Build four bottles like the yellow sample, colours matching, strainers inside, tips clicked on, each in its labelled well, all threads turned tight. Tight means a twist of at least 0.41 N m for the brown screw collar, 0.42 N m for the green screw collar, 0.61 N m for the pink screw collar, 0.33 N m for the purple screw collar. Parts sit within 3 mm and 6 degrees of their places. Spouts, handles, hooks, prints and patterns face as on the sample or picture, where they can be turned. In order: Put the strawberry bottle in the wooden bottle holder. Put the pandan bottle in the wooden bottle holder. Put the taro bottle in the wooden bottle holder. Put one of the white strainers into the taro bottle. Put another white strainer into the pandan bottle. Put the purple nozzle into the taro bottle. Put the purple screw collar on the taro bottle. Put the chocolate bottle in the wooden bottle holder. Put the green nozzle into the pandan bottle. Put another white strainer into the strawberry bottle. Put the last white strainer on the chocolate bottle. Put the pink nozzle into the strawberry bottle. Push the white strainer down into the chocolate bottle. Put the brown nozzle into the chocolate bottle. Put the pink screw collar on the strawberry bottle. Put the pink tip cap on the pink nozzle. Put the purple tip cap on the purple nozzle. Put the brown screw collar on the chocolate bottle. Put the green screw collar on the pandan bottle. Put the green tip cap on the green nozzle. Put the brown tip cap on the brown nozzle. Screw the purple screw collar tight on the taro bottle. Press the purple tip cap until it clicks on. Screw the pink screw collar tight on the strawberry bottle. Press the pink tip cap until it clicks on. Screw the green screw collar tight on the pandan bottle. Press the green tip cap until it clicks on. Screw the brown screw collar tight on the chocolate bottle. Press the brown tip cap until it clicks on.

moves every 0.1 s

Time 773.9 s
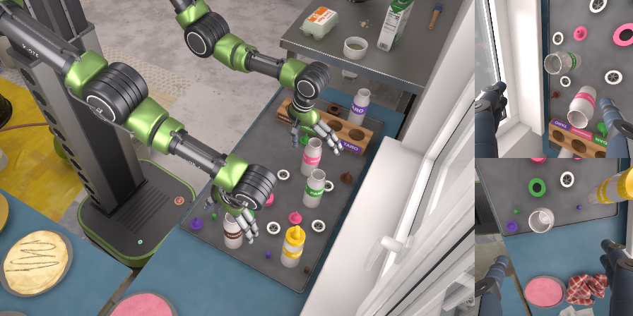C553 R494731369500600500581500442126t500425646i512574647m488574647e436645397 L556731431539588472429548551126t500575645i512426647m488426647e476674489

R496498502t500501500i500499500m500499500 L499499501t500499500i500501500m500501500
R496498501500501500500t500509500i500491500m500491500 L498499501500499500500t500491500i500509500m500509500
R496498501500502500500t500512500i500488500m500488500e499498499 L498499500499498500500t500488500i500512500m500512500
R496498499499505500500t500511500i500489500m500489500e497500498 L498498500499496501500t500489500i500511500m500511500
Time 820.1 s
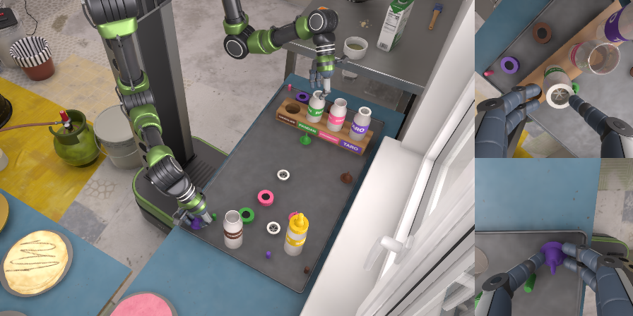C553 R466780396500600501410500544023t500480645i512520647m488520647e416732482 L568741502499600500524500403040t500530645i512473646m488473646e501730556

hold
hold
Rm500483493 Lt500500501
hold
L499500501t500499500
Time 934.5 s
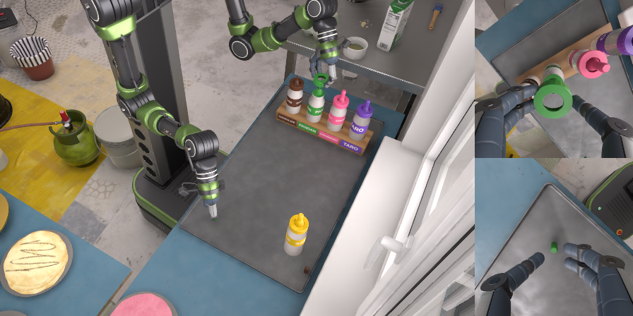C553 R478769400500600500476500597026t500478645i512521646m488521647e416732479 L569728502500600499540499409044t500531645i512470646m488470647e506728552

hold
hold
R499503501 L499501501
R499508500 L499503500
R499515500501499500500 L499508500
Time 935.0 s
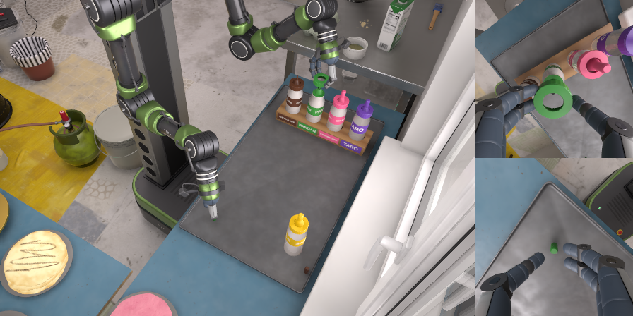C553 R478770400500600500476500597026t500478645i512521646m488521647e416732479 L569728502500600500540499409044t500531645i512470646m488470647e505728552

R499521500 L499513500
R499524500 L499521501
R499524501 L499527501
R499519501 L499530501
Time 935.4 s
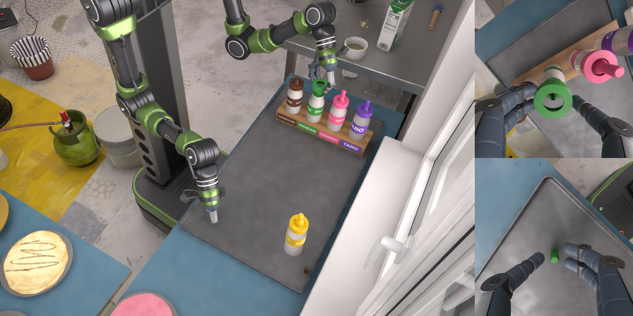C553 R478777400500600501475499597026t500478645i512521646m488521647e416732480 L569734502500600500540500409044t500531645i512470646m488470647e502729554

R499513501t500504500i500496500m500496500 L499528501
R499507501t500508500i500492500m500492500 L499521501
Rt500506498i500496499m500496499 L499514500t500491498i500507498m500508498
Rt500502500i500498500m500497500 Lt500497500i500502500m500503500
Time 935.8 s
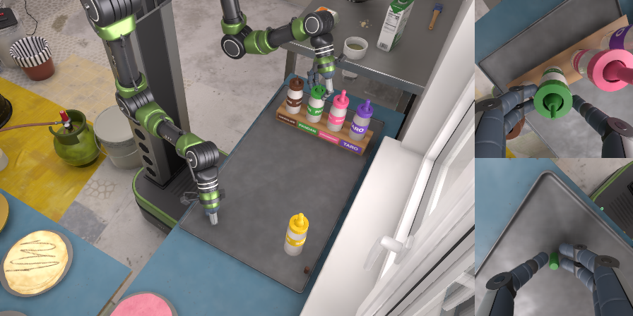C553 R478780400500600500475500597015t500484645i512516646m488516647e415732480 L569742502500600500540500409044t500531645i512470646m488470647e498730557

R500500500500501500500t500504500i500496500m500495500 Lt500501500i500499500m500499500
Rt500502501m500496501 Lt500502500i500498500m500498500
Rt500504500m500495500 Lt500503500i500497500m500496500
Rt500504499i500497499m500497499 L500497501t500504500i500496500m500496500
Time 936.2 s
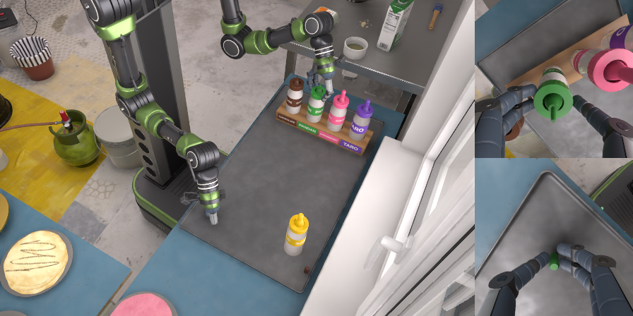C553 R478781400500600501476499597009t500486645i512513646m488513647e415732480 L569742502500600500540500409050t500534645i512467646m488467647e498730557

R499499501t500511495i500492497m500491496 L500492502t500505500i500495500m500495500
Rt500515492i500489495m500488494 L503483505t500503500m500497500
R499499501500501500500t500512494i500492496 L507475510t500502500
R499496500t500509496i500495498m500487494 L517470521i500499500
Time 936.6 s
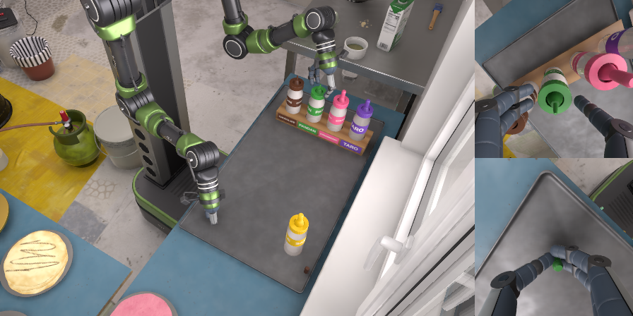C553 R478780400500600501476499597000t500492642i512504642m488514647e415732480 L570737503500600499540499409057t500537645i512463646m488464647e500730556

R500492501t500502501i500502502m500488496 L527469532
R504484502t500500501i500504502m500490496 L537470542
R510477506500499500500 L543471549
R523471512500497500500i500503501m500492497 L544473550
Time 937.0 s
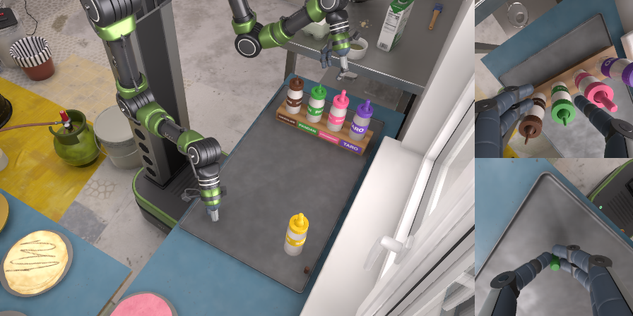C553 R480775401500600501476499597004t500489644i512507644m488512646e416732479 L582728516500600499540499409057t500538645i512463646m488464647e510727555

R535469519500495500500i500502501m500494498 L541475548501500500500
R548470526500494500500 L532480538
R556472531500493500500t500503499 L523486527
R560473534500493499500 L512492515
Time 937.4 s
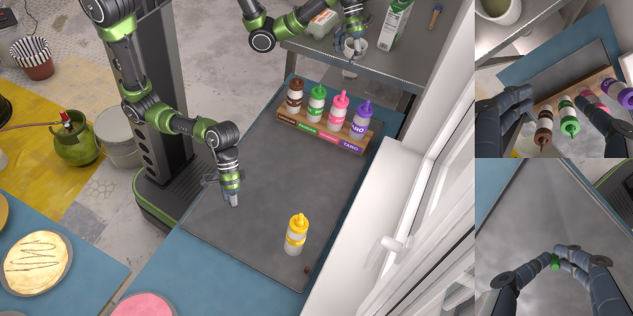C553 R493767408499600500471500596004t500489645i512508645m488512646e421732475 L592722527500600500540500408057t500538645i512463646m488464647e522724557

R561473535500492499500
R560473537501492499500t500502499i500501500
R558473539501492500500 L499499501
R557473542501492500500m500495498
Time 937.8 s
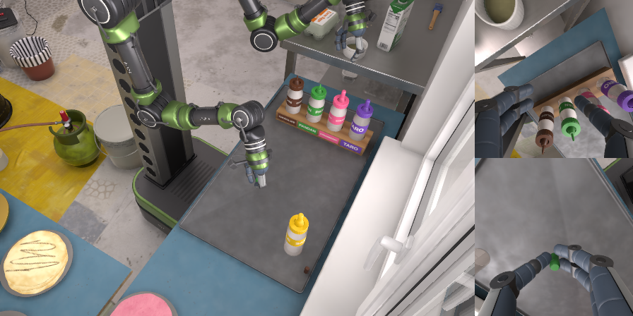C553 R515758421500600500462500592005t500488645i512509645m488512646e432731470 L593721529500600500540500409057t500538645i512463646m488464647e523723558

R555474544500492500500t500503499
R553474547500492499500m500494498
R551474549500492499500t500504499i500499500
R548473552501492499500
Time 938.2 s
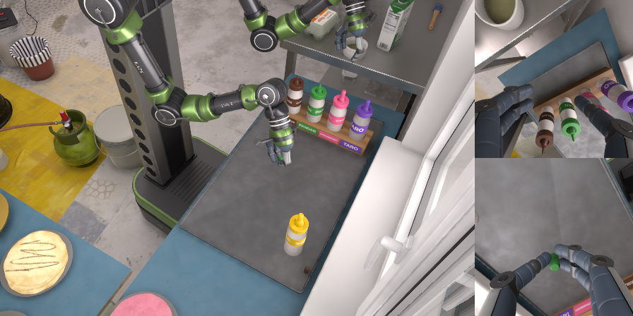C553 R532750436500600500453500588005t500489645i512509645m488512646e445728469 L594721529500600500540500409057t500538645i512463646m488464647e523723558

R546473554501492500500
R542473557501492500500
R540473558500492500500
R536473561500492499500
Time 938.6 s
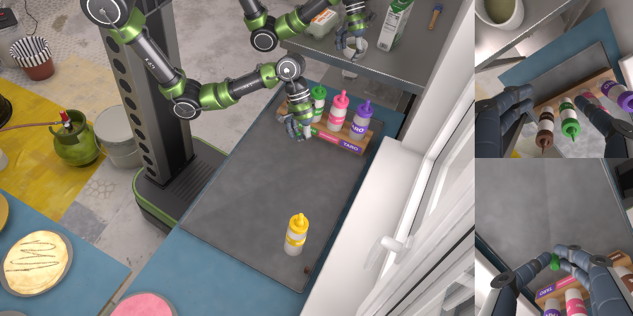C553 R547741454499600500446500584004t500489645i512508645m488512646e458723473 L594721529500600500540500409057t500538645i512463646m488464647e523723558

R534473562501492499500t500502499i500501500
R531473563501492499500
R529473564501492500500m500495498
R527474565500492500500
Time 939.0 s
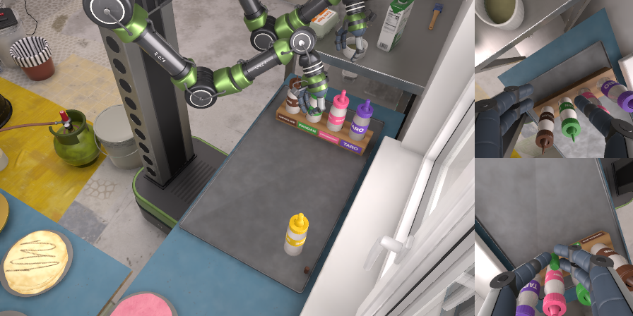C553 R557733474500600500438500579005t500488645i512509645m488512646e469718480 L594721529500600500540500409057t500538645i512463646m488464647e523723558

R525475566500492500500t500503499
R523479564500492500500m500494498
R520484560501493500500t500504499
R515491548501494499500
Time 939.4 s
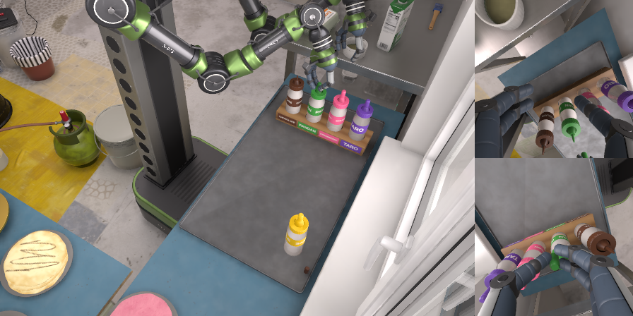C553 R565726495499600500432500573005t500489645i512509645m488512646e478710489 L594721529500600500540500409057t500538645i512463646m488464647e523723558

R510496534
R505499519
hold
hold
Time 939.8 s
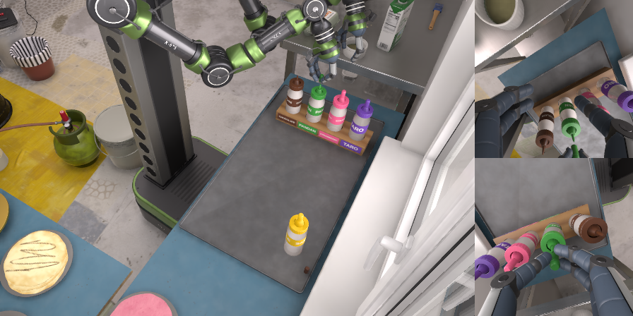C553 R568726501500600500430500572005t500489645i512509645m488512647e480708493 L594721529500600500540500409057t500538645i512463646m488464647e523723558

Rt500502499m500495498
hold
hold
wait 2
R498500498 L498498499
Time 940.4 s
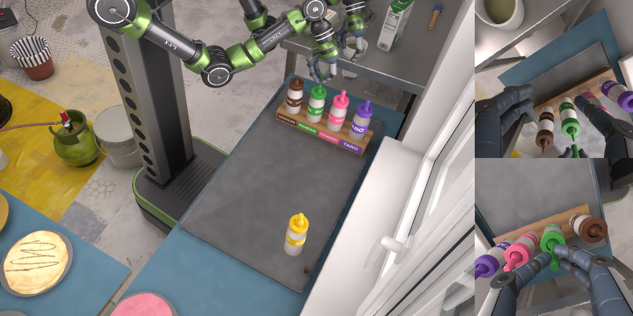C553 R568726501500600500430500572005t500488645i512509645m488512646e480708493 L594721529500600500540500409057t500538645i512463646m488464647e523723558

hold
hold
Rt500503499
R498499500
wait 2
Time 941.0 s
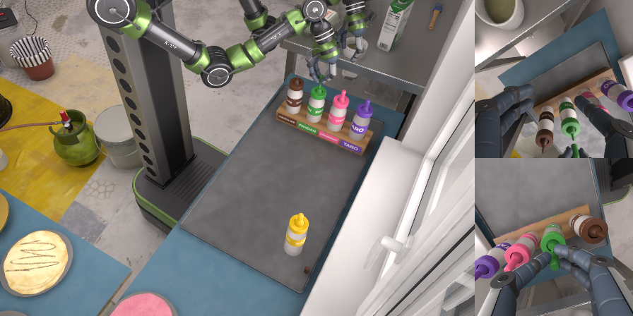C553 R567726501500600501430500572005t500488645i512509645m488512646e480708493 L593721529500600500540500409057t500538645i512463646m488464647e523723558

R499500499
R499503498501500500500
R499507498502500501500
R498510498503500501500
R498513498
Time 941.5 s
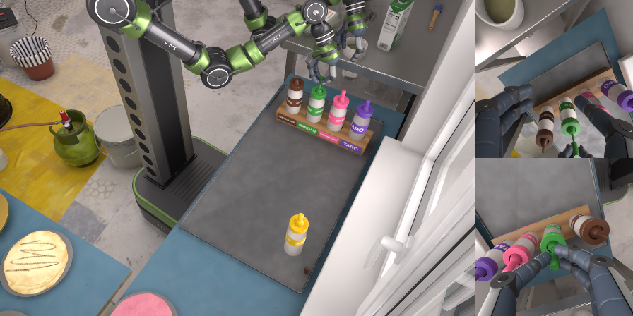C553 R567728501499600502430498572005t500488645i512509645m488512646e479708492 L593721529500600500540500409057t500538645i512463646m488464647e523723558

R499514499
R499512500
R499508500t500502499m500496498
R498504500t500501500m500499500
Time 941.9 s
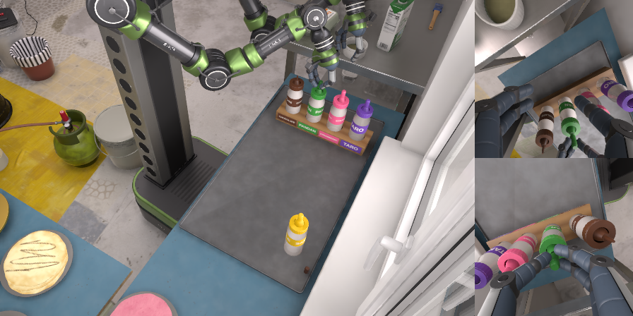C553 R568732500499600503430497572005t500488645i512509645m488512646e478709491 L593721529500600500540500409057t500538645i512463646m488464647e523723558

Rt500499500i500501500m500501500
Rt500498500i500503500m500502500
Rt500496500i500504500m500503500
R499497500t500495500i500505500m500504500
